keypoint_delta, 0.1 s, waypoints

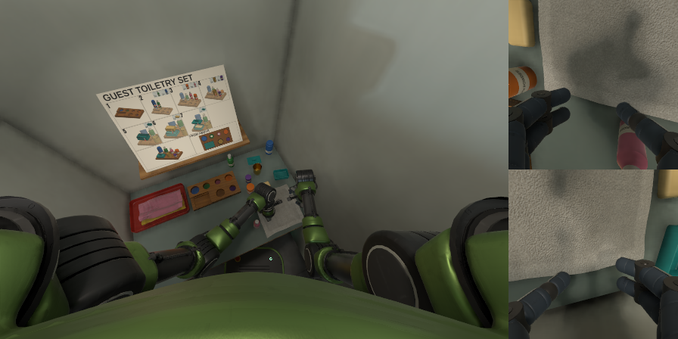R 234 928 345, -11 96 24, -39 -27 88, 48, tips 0 -33 146, 12 32 147, -12 32 147. L 50 928 273, -11 96 25, 38 28 -88, 49, tips 0 33 146, 12 -32 146, -12 -32 147. Base. Head 0 60. Camera 1810, 0 87 50, 100 0 0

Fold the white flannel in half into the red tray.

R492528520520496452515521464t500499500i500501500m500500500 L493529518519497456513519468t500500500i500499500m500499500 B500500500 E501500
